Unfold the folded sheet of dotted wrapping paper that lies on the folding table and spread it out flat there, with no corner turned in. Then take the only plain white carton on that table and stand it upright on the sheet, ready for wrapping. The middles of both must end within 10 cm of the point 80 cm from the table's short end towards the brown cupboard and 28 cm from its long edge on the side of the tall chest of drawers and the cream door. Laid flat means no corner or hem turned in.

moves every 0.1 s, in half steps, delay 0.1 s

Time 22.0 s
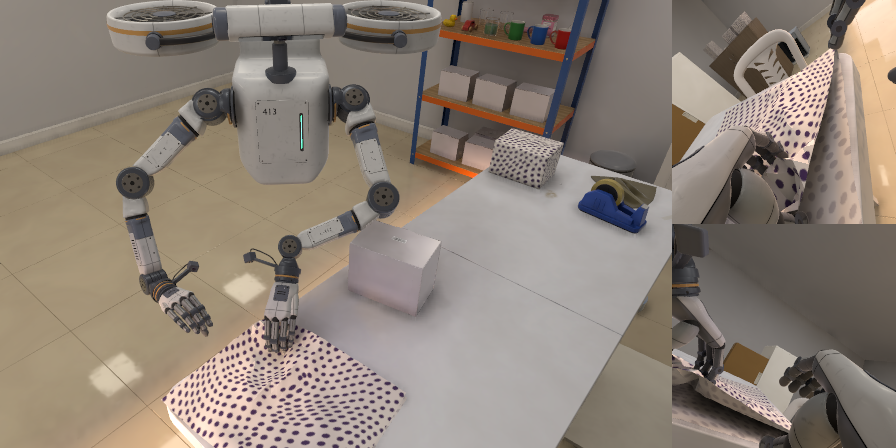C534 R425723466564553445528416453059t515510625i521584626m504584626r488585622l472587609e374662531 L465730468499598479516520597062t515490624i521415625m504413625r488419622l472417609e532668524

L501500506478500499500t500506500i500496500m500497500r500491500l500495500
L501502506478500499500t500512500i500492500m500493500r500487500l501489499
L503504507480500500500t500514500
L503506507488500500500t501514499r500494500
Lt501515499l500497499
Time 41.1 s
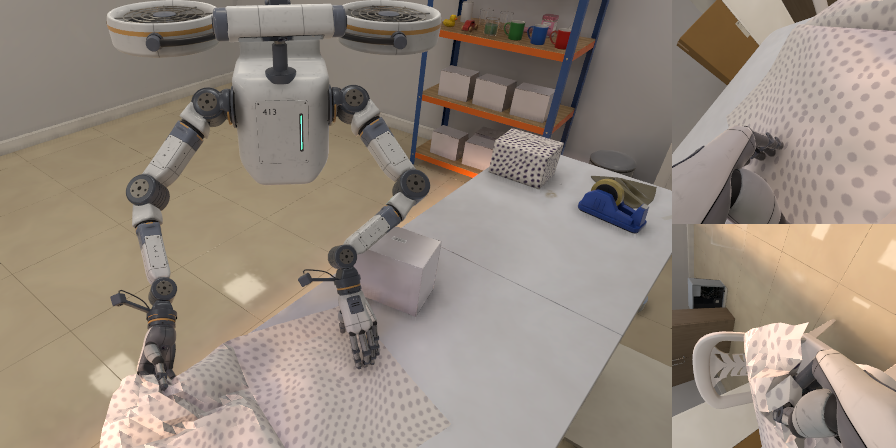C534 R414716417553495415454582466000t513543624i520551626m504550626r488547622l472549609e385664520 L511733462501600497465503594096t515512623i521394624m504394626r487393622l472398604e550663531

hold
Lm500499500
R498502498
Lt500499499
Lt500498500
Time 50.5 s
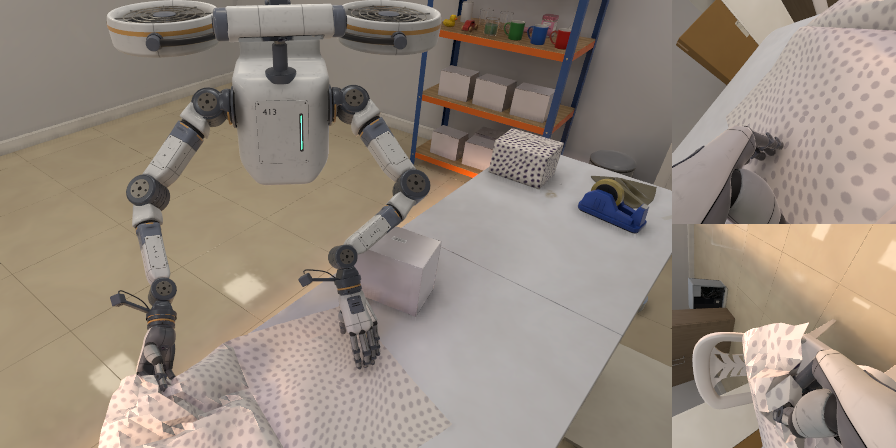C534 R414716417553495415454582466000t513543624i521551626m504550626r488547622l472549609e385664521 L511733462501600498466503594096t516508623i521394624m504393625r487393622l472397603e550663531

R497500505t502491500i500509500m500511500r500511500l500515501 Lt499503501
R497500505t502498500i499507501m500504500r500506500l499505500
R497502505t503486499i499515499m501513499r500510500l500512500 Lt499504500m500502501
R497500505t501495500i500505499m500503500r500504500l501503499 Lt500503499
R494500507t500488500i500511499m500512500r500513500l501509500
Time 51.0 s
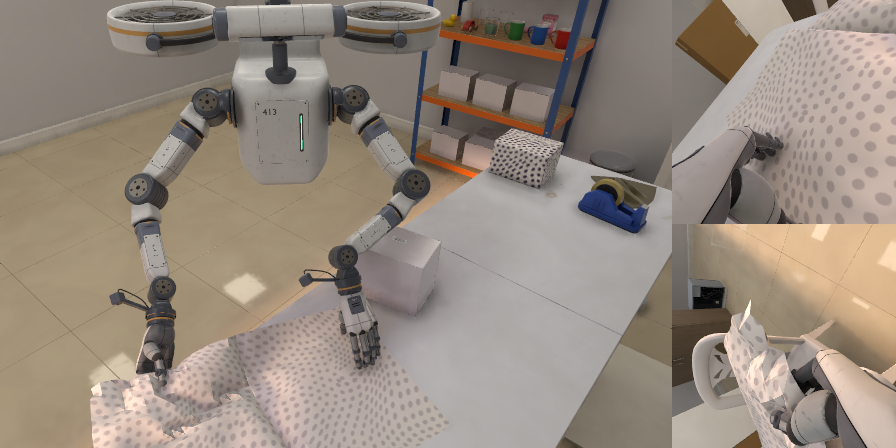C534 R413716419553495415454582467012t515533624i521561626m504560625r488558622l471562609e384663522 L511733462501600498465502594096t515509624i521394624m504395625r487393622l472397603e550663531

R494500509t499496500i500504500m500505500r500507500l501505500 Lt500503498m500500501
R494500511t500490500i500510500m500510500r500512500l500510500
R493500513t500497500i500503500m500503500r500504500l500505500 Lm500500501
R489500514t500491500i500508500m500509500r500509500l500510500 Lt500501501
R489500516t500496500i500503500m500504500r500503500l500505500 Lt500499501m500499500
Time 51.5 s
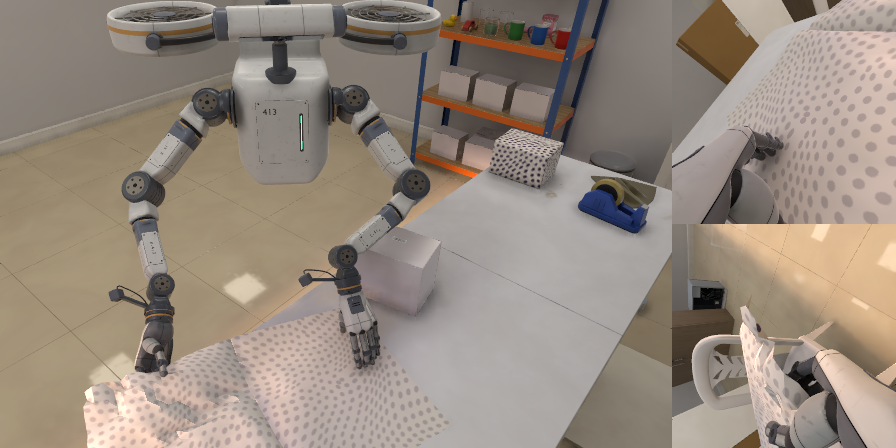C534 R411716422553495415454582467032t515523624i521571625m504570625r488571622l472572609e380663524 L511733462501600498465503594096t515512622i521394624m504395626r487393622l472397603e550663531

R489500516t500491500i500509500m500509500r500509500l501509500 Lt500499501
R488500518t500496500i500503500m500503500r500503500l500503500
R487500524t500491500i500508500m500508500r500508500l501505500
R482498527t500496500i500503500m500503500r500503500l500503500
R479498530t500493500i500507500m500507500r500507500l500507500 Lt500501500
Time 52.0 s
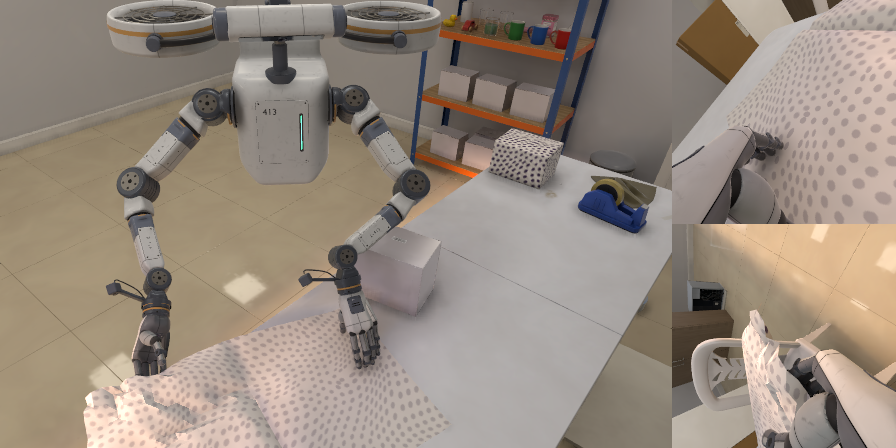C534 R407716427553495415454582467052t515513624i521580625m504581625r488581622l473582610e375662529 L511733462501600498465502594096t515512623i521394624m504394625r487393622l472397603e550663531

R477496534t500497500i500503500m500503500r500503500
R473496539t500495500i500505500m500505500r500505500l500504500
R473496543t500496500i500504500r500504499l500502499
R470496545m500503500l500502499 Lm500499500
R470494547t500497500i500503500m500503500r500503500l500503499
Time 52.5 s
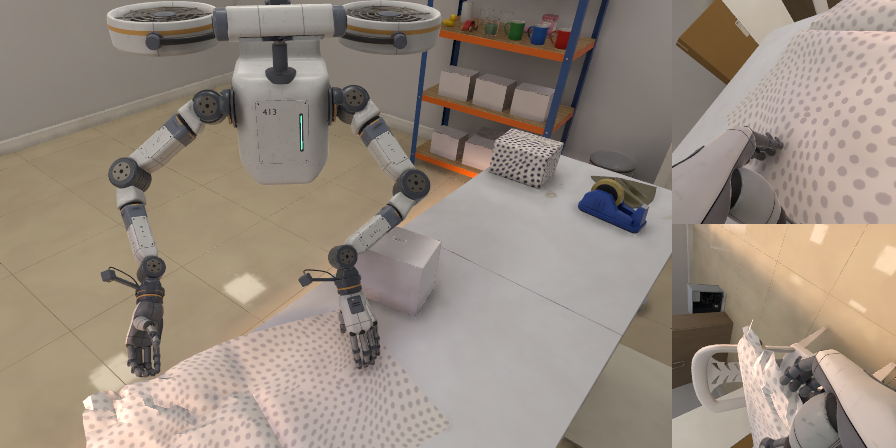C534 R401715437553495415454583467064t515507624i521586625m504586625r487587622l472589609e369659536 L511733462501600498465502594096t515512623i521394624m504394625r487393622l472397603e550663531

R470494547
R472494547 Lm500499501
R481496531
hold
hold
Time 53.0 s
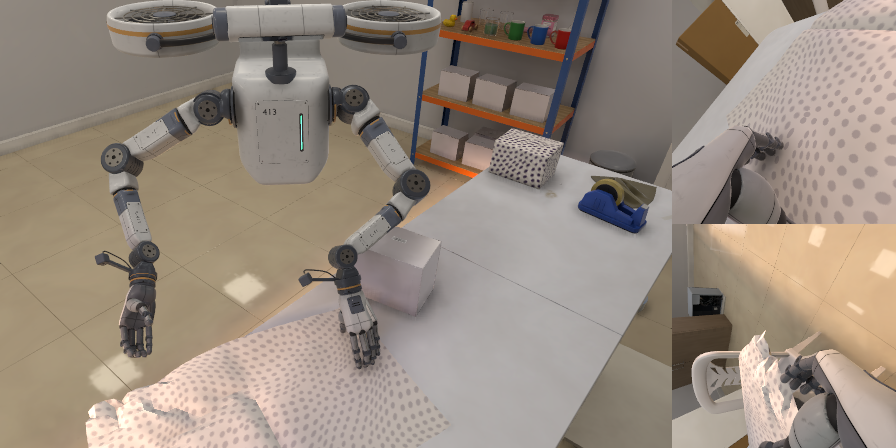C534 R394713449553495415454583467070t515505624i521589626m504589625r487590622l472592608e362654546 L511733462501600498465502594096t515513623i521394624m504393625r487393622l472397603e550663531

hold
hold
Lt500499500
hold
hold
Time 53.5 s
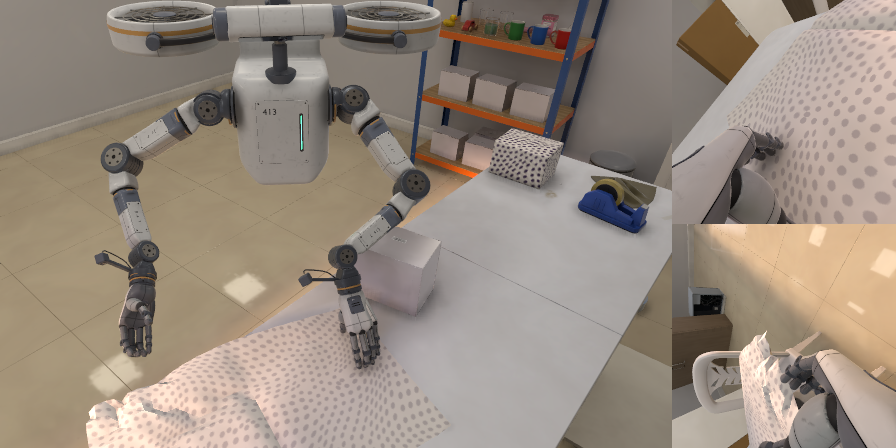C534 R394713449553495415454583467070t515505624i521589626m504589625r487590622l472592608e362654546 L511733462501600498465503594096t515512623i521394624m504393626r487393622l472397603e550663531

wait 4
Lm500501500
Lt500499500
hold
Lt500498500m500501500
hold
Lt501497500
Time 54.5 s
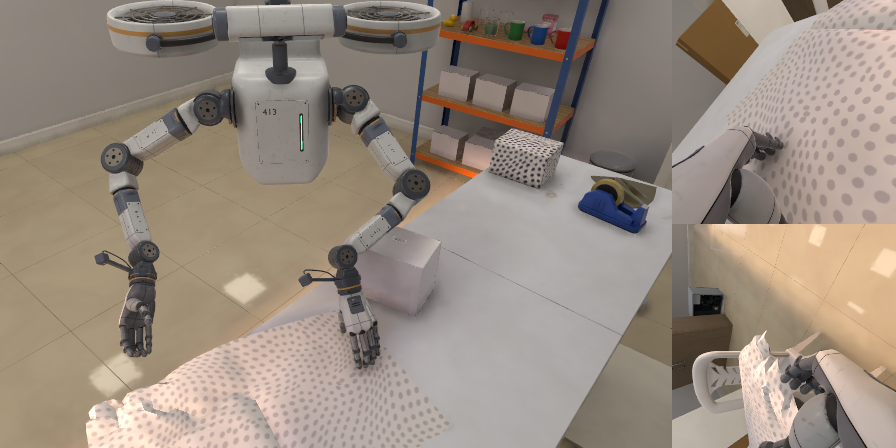C534 R394713449553495415454583467070t515505624i521589626m504589625r487590622l472592608e363654546 L511733462501600498465502594096t515511623i521394624m504393625r487393622l472397603e550663531

hold
Lt501497501m500502501
hold
hold
hold
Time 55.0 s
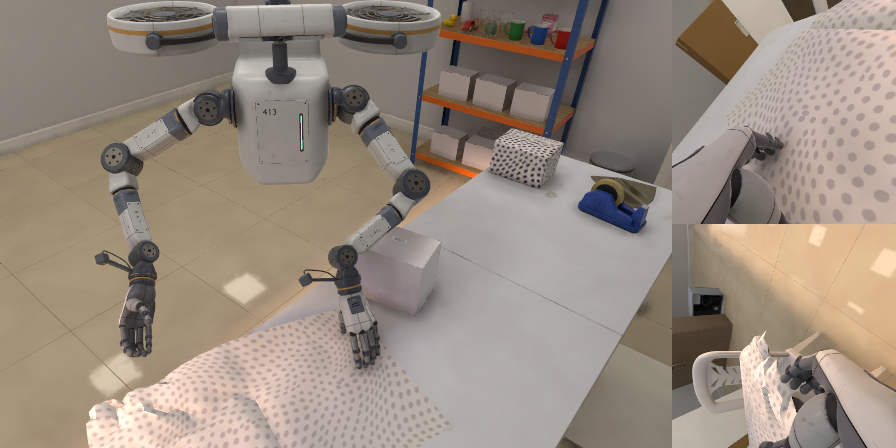C534 R394713449553495415454583467070t515505624i521589626m504589625r487590622l472592608e362654546 L511733462501600498465502594096t515509623i521394624m504393625r487393622l472397603e550663531

hold
Lm500503501
hold
hold
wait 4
Lm500503502
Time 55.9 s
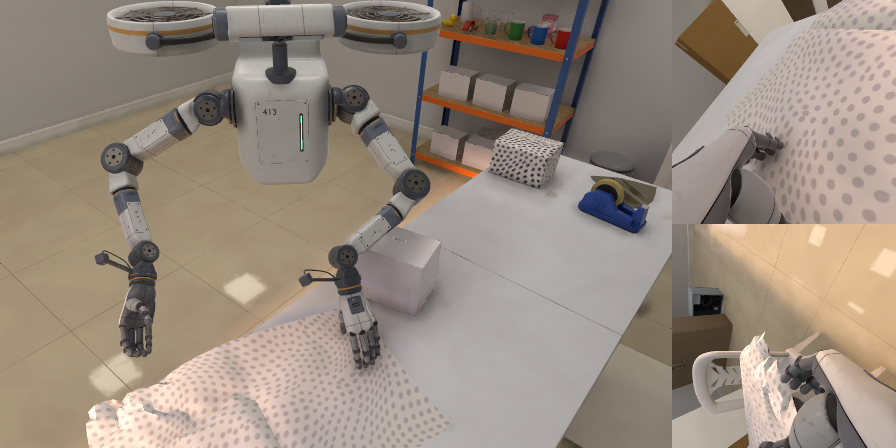C534 R394713449553495415454583467070t515505624i521589626m504589625r487590622l472592608e363654546 L511733462501600498465502594096t516509623i521394624m504393625r487393622l472397603e550663531

hold
hold
Lt500499500m500503501
hold
hold
Lm500503500
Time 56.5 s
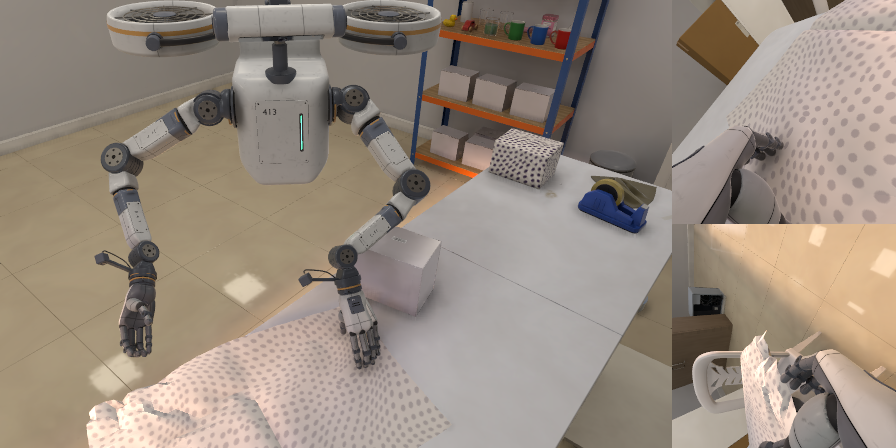C534 R394713449553495415454583467070t515505624i521589626m504589625r487590622l472592608e363654546 L511733462501600498465503594096t516509623i521394624m504394626r487393622l472397603e550663531

hold
hold
hold
hold
hold
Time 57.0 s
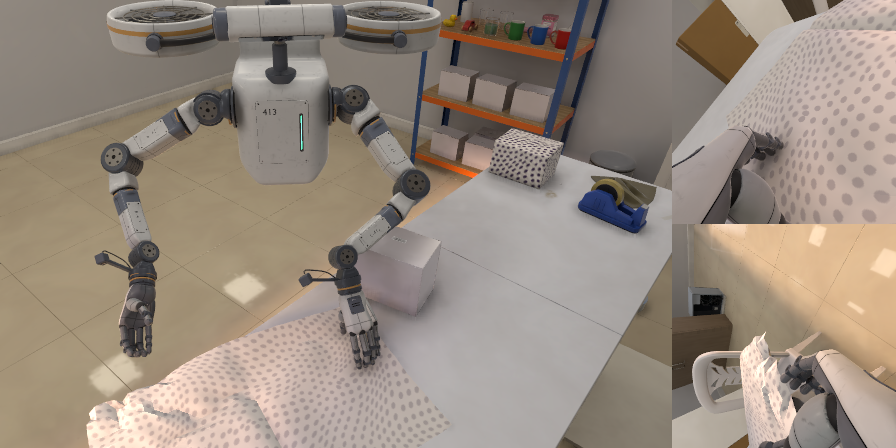C534 R394713449553495415454583467070t515505624i521589626m504589625r487590622l472592608e363654546 L511733462501600498465502594096t516509623i521394624m504394625r487393622l472397603e550663531

hold
hold
hold
hold
hold
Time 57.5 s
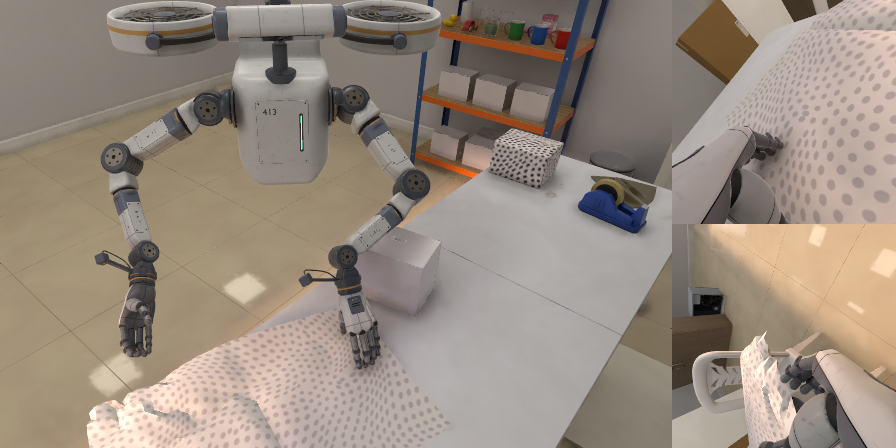C534 R394713449553495415454583467070t515505624i521589626m504589625r487590622l472592608e362654546 L511733462501600498465502594096t516509623i521394624m504394625r487393622l472397603e550663531

hold
hold
hold
hold
hold
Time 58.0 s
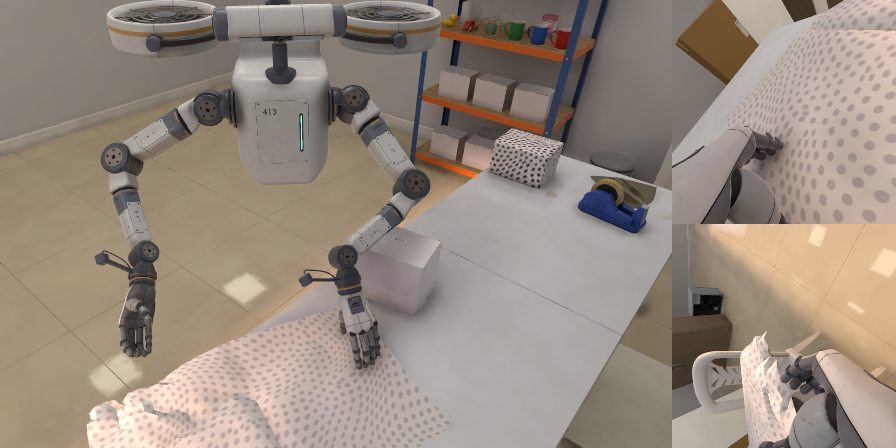C534 R394713449553495415454583467070t515505624i521589626m504589625r487590622l472592608e362654546 L511733462501600498465502594096t516509623i521394624m504394625r487393622l472397603e550663531

hold
Lm499503501
hold
hold
hold
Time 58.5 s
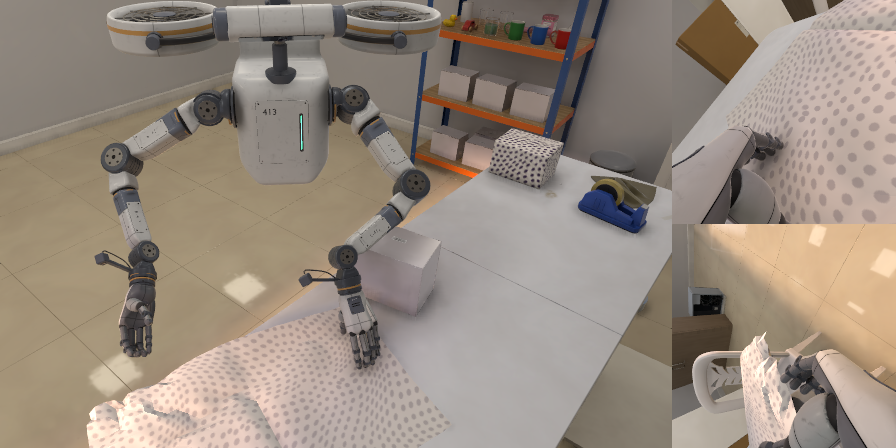C534 R394713449553495415454583467070t515505624i521589626m504589625r487590622l472592608e363654546 L511733462501600498466502594096t515509623i521394624m504394625r487393622l472397603e550663531

Lm500503501
hold
hold
hold
hold
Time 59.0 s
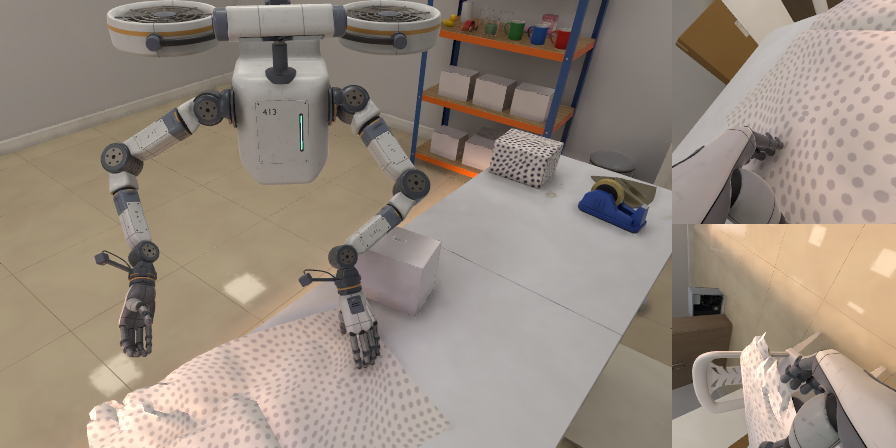C534 R394713449553495415454583467070t515505624i521589626m504589625r487590622l472592608e363654546 L511733462501600498466502594096t515509623i521394624m504393625r487393622l472397603e550663531

hold
hold
hold
hold
Lt501499500
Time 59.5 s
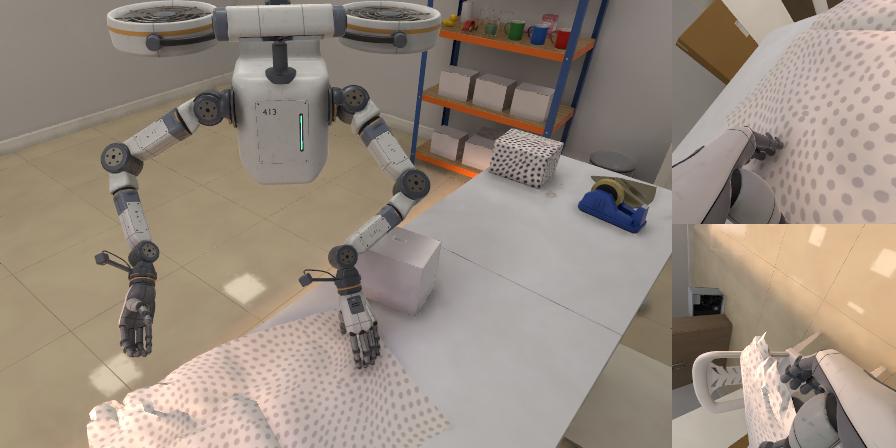C534 R394713449553495415454583467070t515505624i521589626m504589625r487590622l472592608e363654546 L511733462501600498466502594096t515509623i521394624m504393625r487393622l472397603e550663531

hold
hold
hold
Lm500503501
hold
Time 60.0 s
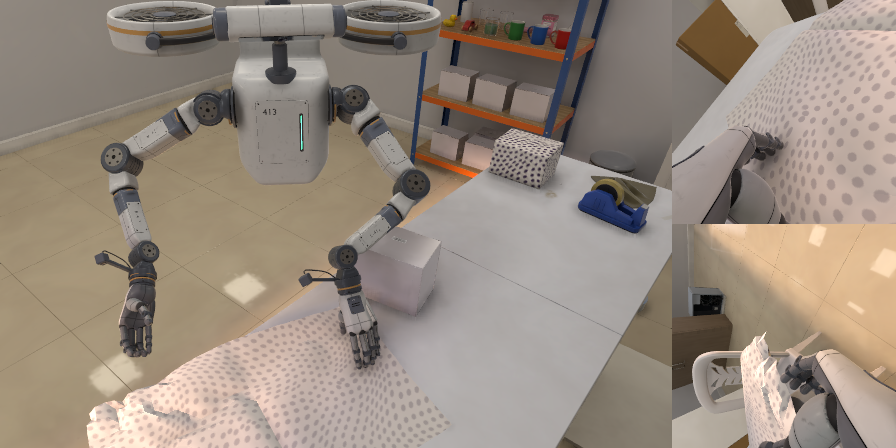C534 R394713449553495415454583467070t515505624i521589626m504589625r487590622l472592608e363654546 L511733462501600498466502594096t516509623i521394624m504393625r487393622l472397603e550663531

hold
hold
hold
Lm501503501
Lt500499500
hold
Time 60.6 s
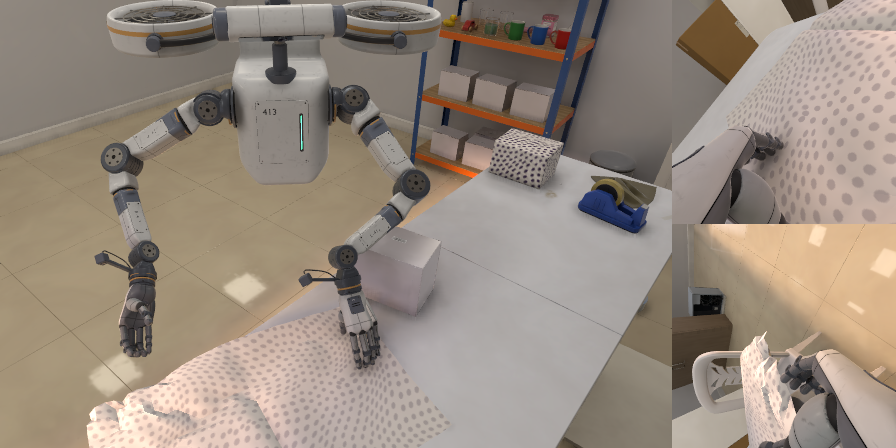C534 R394713449553495415454583467070t515505624i521589626m504589625r487590622l472592608e363654546 L511733462501600498465503594096t516509623i521394624m504393625r487393622l472397603e550663531

hold
hold
hold
Lm500503501
hold
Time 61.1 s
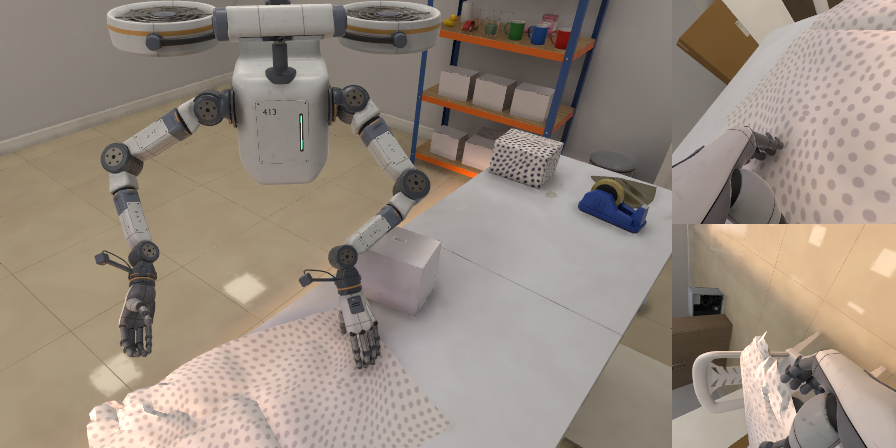C534 R394713449553495415454583467070t515505624i521589626m504589625r487590622l472592608e363654546 L511733462501600498465503594096t516509623i521394624m505394625r487393622l472397603e550663531

hold
Lm499503500
hold
L516506493502498500500
L539506481502494500500t499499501
L555506473502492500500
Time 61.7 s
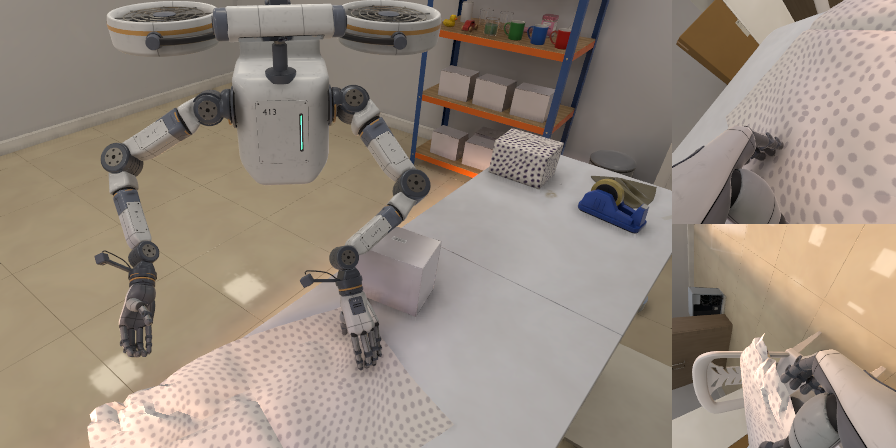C534 R394713449553495415454583467070t515505624i521589626m504589625r487590622l472592608e362654546 L515733460501600498464502593096t516510622i521394624m504395625r487393622l472397603e551662531

L557506469502492500500m500502501
L557506469502494500500
L559506471502494500500m500500501
L560506476502492500500
L562508476502490500500m498498501e502488492
